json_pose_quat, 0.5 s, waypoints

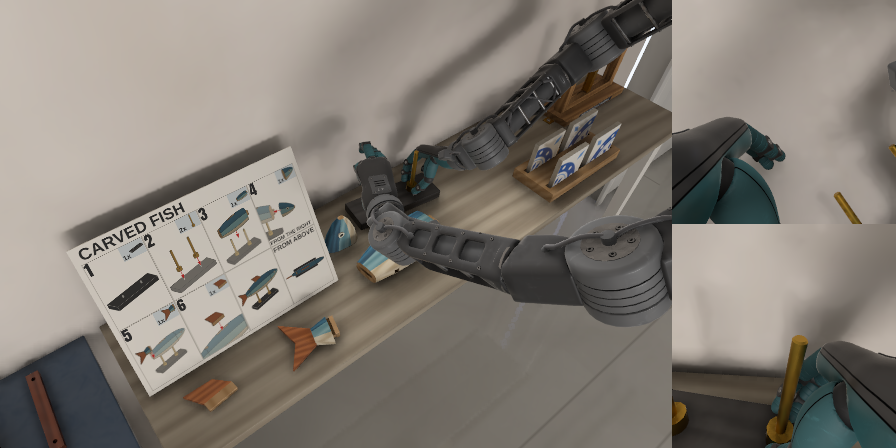R 538 -191 840, 38 18 -91, 45 -90 1, 27, tips 15 25 124, 24 67 125, 6 68 124, -10 42 57. L 627 -49 976, 25 -66 -70, -25 66 -71, 96, tips 15 12 123, 24 -106 124, 6 -106 125, -10 -40 66. Base. Camera 588 732 1716, 9 -66 -75, -99 -14 0
{"right": {"position": [0.538, -0.191, 0.840], "rotation": [0.046, -0.951, -0.224, -0.209], "gripper": 0.027, "thumb": [0.015, 0.025, 0.124], "index": [0.024, 0.067, 0.125], "middle": [0.006, 0.068, 0.124], "ring": [-0.010, 0.042, 0.057]}, "left": {"position": [0.627, -0.049, 0.976], "rotation": [0.069, -0.164, 0.909, -0.378], "gripper": 0.096, "thumb": [0.015, 0.012, 0.123], "index": [0.024, -0.106, 0.124], "middle": [0.006, -0.106, 0.125], "ring": [-0.010, -0.040, 0.066]}, "base": [0.000, 0.000, 0.000]}

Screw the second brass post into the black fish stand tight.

{"right": {"position": [0.539, -0.190, 0.842], "rotation": [0.137, -0.743, -0.633, -0.167], "gripper": 0.024, "thumb": [0.016, 0.027, 0.124], "index": [0.023, 0.066, 0.125], "middle": [0.006, 0.066, 0.125], "ring": [-0.010, 0.040, 0.066]}, "left": {"position": [0.628, -0.049, 0.977], "middle": [0.006, -0.107, 0.125]}}
